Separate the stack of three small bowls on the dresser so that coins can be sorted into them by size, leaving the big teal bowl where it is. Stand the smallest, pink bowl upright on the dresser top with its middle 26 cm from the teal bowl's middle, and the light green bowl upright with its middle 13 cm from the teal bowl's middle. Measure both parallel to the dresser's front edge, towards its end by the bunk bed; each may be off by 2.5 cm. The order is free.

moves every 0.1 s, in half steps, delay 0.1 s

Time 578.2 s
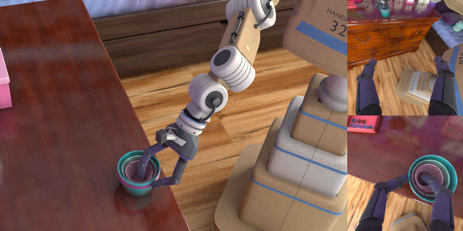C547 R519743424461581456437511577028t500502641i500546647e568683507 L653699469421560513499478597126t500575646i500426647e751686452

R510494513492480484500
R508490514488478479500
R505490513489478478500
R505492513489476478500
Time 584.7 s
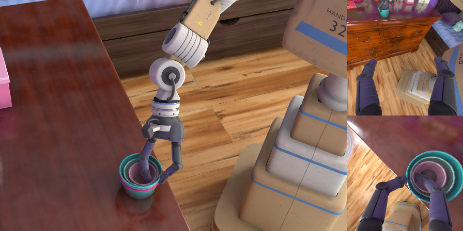C547 R523743428504581441416535542014t500503641i500533649e548680521 L653699469421560513499478597126t500575646i500426647e751686452

R502498503503500510500
R503498505504500511500
R503498505505500513500
R505498504505500513500
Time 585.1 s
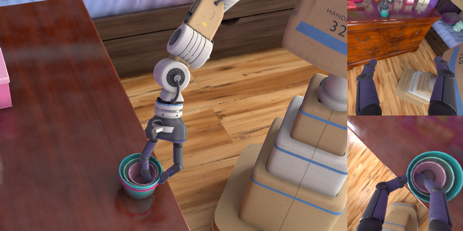C547 R523743428498583444414527543012t500504641i500532650e550678519 L653699469421560513499478597126t500575646i500426647e751686452

R503498505504500511500
R502498503
hold
hold
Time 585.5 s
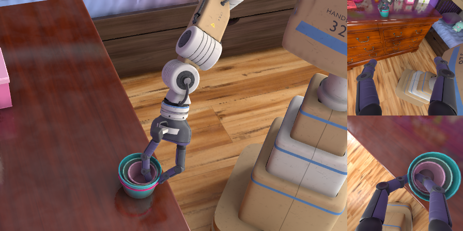C547 R523744428492584446413520544011t500505640i500532650e551678518 L653699469421560513499478597126t500575646i500426647e751686452

hold
Rt500506497i500483497
Ri500481497
Rt500506496
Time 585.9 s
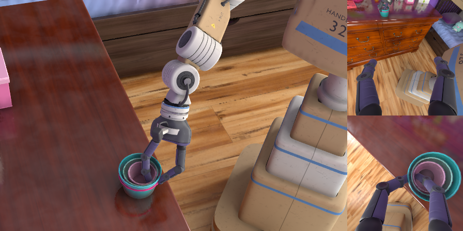C547 R523744428492584446413520544011t500504641i500531650e551678518 L653699469421560513499478597126t500575646i500426647e751686452

Ri500483497
Rt500507495
hold
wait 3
R501498506501498506500
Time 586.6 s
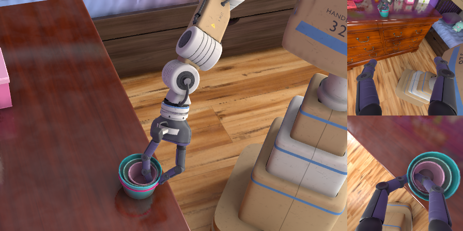C547 R523744428492584446413520544010t500504641i500531650e551678518 L653699469421560513499478597126t500575646i500426647e751686452

R502498508505498513500
R503500510508500516500i500484497
R501498509506500515500
R501498509506500515500t500507496
